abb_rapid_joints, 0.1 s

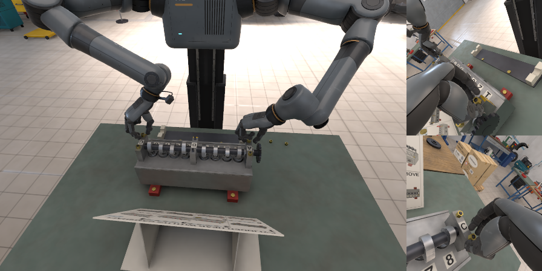R joints 77 61 -101 125 -131 91 -35, 393 -194 197, 1 1 -100, 55 -83 0, 19, tips 17 29 123, 25 64 125, 6 64 125, -13 40 67. L joints 45 80 -76 104 -57 55 84, 391 196 199, -1 0 -100, 30 95 0, 19, tips 16 -29 123, 25 -65 125, 6 -64 124, -13 -40 66. Torso joints 829. Base. Camera 912 87 704, -72 -8 -69, -9 100 -2
T_ROB_R: MoveAbsJ [77.3,61.1,-101.0,125.0,-130.7,91.5,-34.7], vmax, fine, tool0;
T_ROB_R: g_MoveTo 19.1;
T_ROB_R: Set_thumb [17.3,28.8,123.2];
T_ROB_R: Set_index [25.1,64.4,124.9];
T_ROB_R: Set_middle [5.6,64.5,124.6];
T_ROB_R: Set_ring [-13.1,40.2,66.5];
T_ROB_L: MoveAbsJ [45.1,79.9,-76.0,103.6,-57.5,54.8,83.9], vmax, fine, tool0;
T_ROB_L: g_MoveTo 19.0;
T_ROB_L: Set_thumb [16.3,-28.9,123.5];
T_ROB_L: Set_index [25.1,-64.6,124.6];
T_ROB_L: Set_middle [5.6,-64.2,124.3];
T_ROB_L: Set_ring [-13.1,-40.2,66.5];
Set_torso [829.1];
Set_base [0.0,0.0,0.0];

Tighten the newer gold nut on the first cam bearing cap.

T_ROB_R: MoveAbsJ [81.1,68.3,-107.9,132.9,-143.9,78.9,-51.2], vmax, fine, tool0;
T_ROB_R: g_MoveTo 19.2;
T_ROB_R: Set_thumb [17.3,28.7,123.2];
T_ROB_R: Set_index [24.9,64.4,124.9];
T_ROB_R: Set_middle [5.6,64.4,124.6];
T_ROB_R: Set_ring [-13.4,40.8,65.8];
T_ROB_L: MoveAbsJ [40.4,87.4,-76.3,112.5,-58.5,34.7,102.7], vmax, fine, tool0;
T_ROB_L: g_MoveTo 19.4;
T_ROB_L: Set_thumb [16.4,-28.4,123.5];
T_ROB_L: Set_index [25.2,-65.0,124.4];
T_ROB_L: Set_middle [5.6,-64.6,124.3];
T_ROB_L: Set_ring [-13.4,-40.8,65.7];
